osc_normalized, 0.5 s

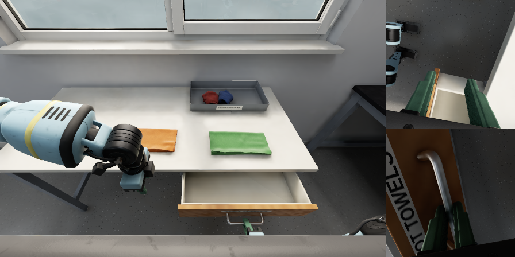R 287 -210 665, 82 0 -58, -58 0 -82, 10. L 358 157 892, -1 1 -100, 100 1 -1, 40. Base. Head 0 48. Camera 157 0 1379, 67 0 -74, 0 -100 0

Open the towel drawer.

[-0.286, -0.001, 0.006, 0.000, 0.000, 0.000, 0.99, 0.000, 0.000, 0.000, 0.000, 0.000, 0.000, 0.28, -0.002, 0.001, 0.000, 0.000, 0.000]
